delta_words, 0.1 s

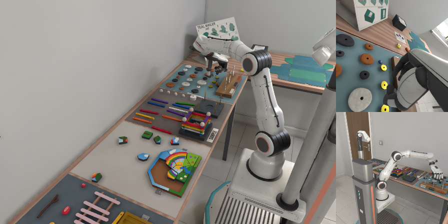R 298 735 1461, 7 100 -2, 79 -4 62, 15, tips 24 41 154, 24 92 157, 9 62 105, -14 57 94, -30 55 85. Camera 787, -1 57 82, 100 1 0

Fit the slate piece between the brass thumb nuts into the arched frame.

R right 4 down 4 near 19 tipnear 3 cw 13 tipright 3 close 5t500503500i501496500m500500501r500500500l500500499
